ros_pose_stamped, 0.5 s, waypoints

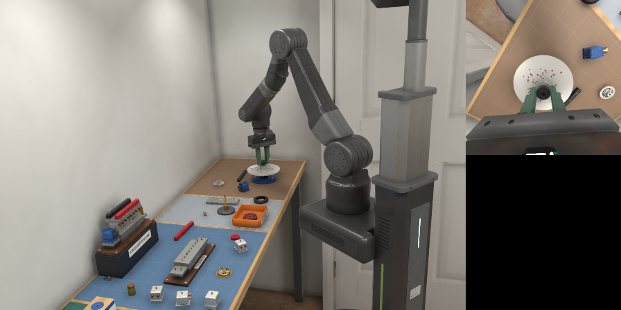R 553 -5 83, 0 0 -100, 13 99 0, 27. Camera -888 990 688, 82 -48 -31, -53 -85 -7
pose: {position: {x: 0.5531, y: -0.0049, z: 0.0828}, orientation: {x: 0.063, y: 0.998, z: -0.001, w: 0.000}}
gripper: {position: 0.0266}

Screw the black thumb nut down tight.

pose: {position: {x: 0.5532, y: -0.0054, z: 0.0821}, orientation: {x: 0.576, y: 0.818, z: -0.002, w: -0.001}}
gripper: {position: 0.0004}
